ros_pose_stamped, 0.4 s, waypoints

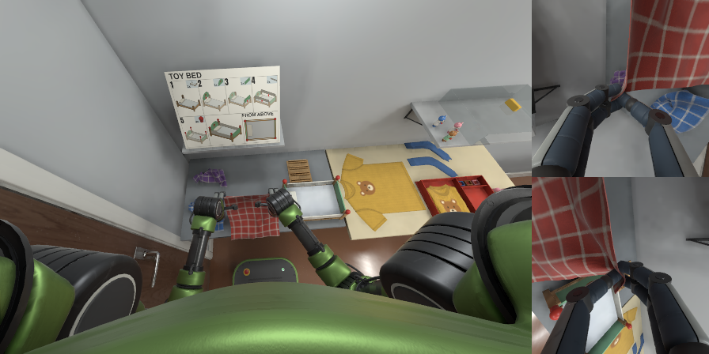R 445 -54 243, 74 4 -67, 67 -3 74, 0, tips 0 -6 146, 12 4 147, -12 5 148. L 440 180 242, 74 0 -67, -67 0 -74, 0, tips 0 3 146, 12 -7 148, -12 -2 146. Base. Camera 96 -3 1063, 47 -3 -88, -6 -100 0
right_pose: {position: {x: 0.4450, y: -0.0545, z: 0.2430}, orientation: {x: 0.652, y: 0.641, z: 0.303, w: 0.269}}
right_gripper: {position: 0.0000}
right_thumb: {thumb_x: 0.0000, thumb_y: -0.0058, thumb_z: 0.1459}
right_index: {index_x: 0.0115, index_y: 0.0040, index_z: 0.1472}
right_middle: {middle_x: -0.0115, middle_y: 0.0047, middle_z: 0.1480}
left_pose: {position: {x: 0.4399, y: 0.1799, z: 0.2419}, orientation: {x: -0.648, y: 0.645, z: -0.287, w: 0.287}}
left_gripper: {position: 0.0000}
left_thumb: {thumb_x: 0.0000, thumb_y: 0.0025, thumb_z: 0.1457}
left_index: {index_x: 0.0115, index_y: -0.0071, index_z: 0.1479}
left_middle: {middle_x: -0.0115, middle_y: -0.0022, middle_z: 0.1459}
base: {forward: 0.0000, left: 0.0000, turn_left: 0.000}

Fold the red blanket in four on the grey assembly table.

right_pose: {position: {x: 0.4760, y: -0.0547, z: 0.2049}, orientation: {x: 0.652, y: 0.641, z: 0.303, w: 0.269}}
right_thumb: {thumb_x: 0.0000, thumb_y: 0.0124, thumb_z: 0.1359}
right_index: {index_x: 0.0115, index_y: -0.0104, index_z: 0.1399}
right_middle: {middle_x: -0.0115, middle_y: -0.0122, middle_z: 0.1402}
left_pose: {position: {x: 0.4706, y: 0.1801, z: 0.2039}, orientation: {x: -0.648, y: 0.645, z: -0.287, w: 0.287}}
left_thumb: {thumb_x: 0.0000, thumb_y: -0.0146, thumb_z: 0.1360}
left_index: {index_x: 0.0115, index_y: 0.0095, index_z: 0.1402}
left_middle: {middle_x: -0.0115, middle_y: 0.0092, middle_z: 0.1402}
base: {forward: 0.0000, left: -0.0001, turn_left: 0.000}
